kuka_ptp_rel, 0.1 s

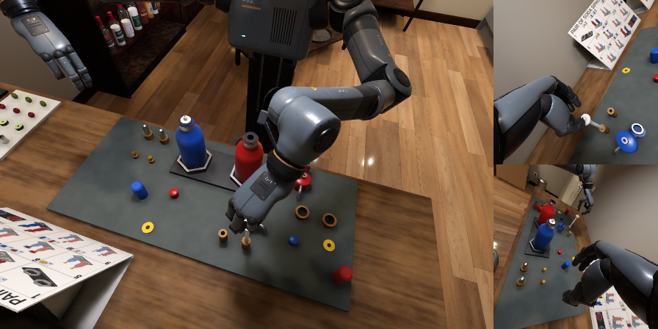R joints 32 81 -1 97 111 -90 -35, 532 -381 307, 0 0 -100, 51 86 0, 54, tips 17 11 124, 27 82 125, 6 82 125, -13 41 66. L joints 65 42 -43 83 63 -72 16, 717 112 230, 0 0 -100, -87 49 0, 23, tips 17 -27 123, 25 -67 125, 6 -67 125, -13 -40 67. Torso joints 720. Base. Camera 910 147 704, -54 -13 -83, -28 96 4

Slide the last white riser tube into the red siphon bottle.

R: GRIP(54.5)
L: PTP_REL {A1 0.04, A2 -0.14, A3 -0.08, A4 -0.25, A5 -0.04, A6 0.12, A7 -0.08}
